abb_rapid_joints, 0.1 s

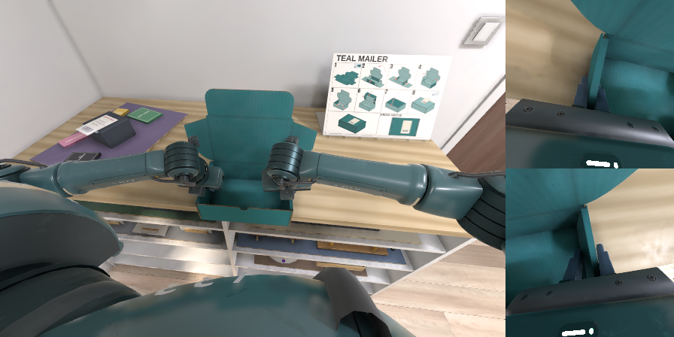R joints 79 3 -95 93 -128 86 74, 464 68 40, 45 -2 -89, 29 -94 16, 26. L joints 33 66 -50 132 -139 86 74, 399 286 26, 41 12 -90, 28 -96 0, 9. Torso joints 382. Base. Head 22 45. Camera 105 30 472, 66 26 -71, 37 -93 0
T_ROB_R: MoveAbsJ [79.4,3.2,-95.5,92.9,-127.5,86.4,73.5], vmax, fine, tool0;
T_ROB_R: g_MoveTo 25.6;
T_ROB_L: MoveAbsJ [33.2,65.8,-50.3,132.0,-139.0,86.0,74.5], vmax, fine, tool0;
T_ROB_L: g_MoveTo 9.0;
Set_torso [381.9];
Set_base [0.0,0.0,0.0];
Set_head [21.8,45.0];

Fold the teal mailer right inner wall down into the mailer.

T_ROB_R: MoveAbsJ [78.9,4.0,-95.2,92.8,-127.3,85.9,73.3], vmax, fine, tool0;
T_ROB_R: g_MoveTo 16.4;
T_ROB_L: MoveAbsJ [33.3,65.7,-50.4,132.1,-139.1,86.2,74.2], vmax, fine, tool0;
T_ROB_L: g_MoveTo 0.5;
Set_base [0.0,0.1,0.0];
Set_head [21.6,45.0];
